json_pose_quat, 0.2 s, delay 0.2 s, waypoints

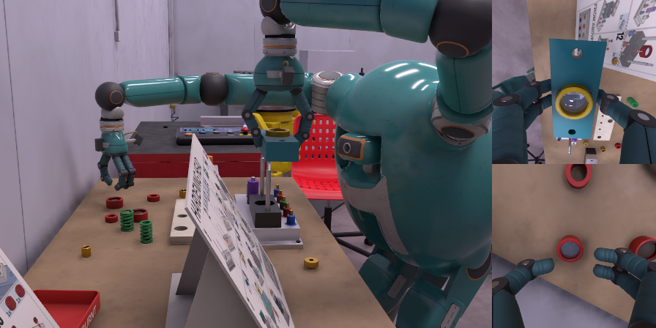R 650 -337 54, -1 1 -100, -32 95 1, 47, tips 0 -33 130, 12 32 131, -12 31 130. L 446 160 252, 0 1 -100, 94 -34 -1, 49, tips 0 34 145, 12 -32 147, -12 -32 146. Base. Camera 876 960 414, -41 -89 -22, -91 41 1
{"right": {"position": [0.650, -0.337, 0.054], "rotation": [0.005, 0.164, -0.986, -0.006], "gripper": 0.047, "thumb": [0.000, -0.033, 0.130], "index": [0.012, 0.032, 0.131], "middle": [-0.012, 0.031, 0.130]}, "left": {"position": [0.446, 0.160, 0.252], "rotation": [0.003, -0.820, -0.573, 0.000], "gripper": 0.049, "thumb": [0.000, 0.034, 0.145], "index": [0.012, -0.032, 0.147], "middle": [-0.012, -0.032, 0.146]}, "base": [0.000, 0.000, 0.000]}

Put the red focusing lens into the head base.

{"right": {"position": [0.651, -0.340, 0.048], "rotation": [0.004, 0.168, -0.986, -0.002]}, "left": {"position": [0.445, 0.159, 0.253], "rotation": [0.001, -0.817, -0.576, 0.006], "gripper": 0.035, "thumb": [0.000, -0.008, 0.127], "index": [0.012, 0.001, 0.134], "middle": [-0.012, 0.000, 0.135]}}
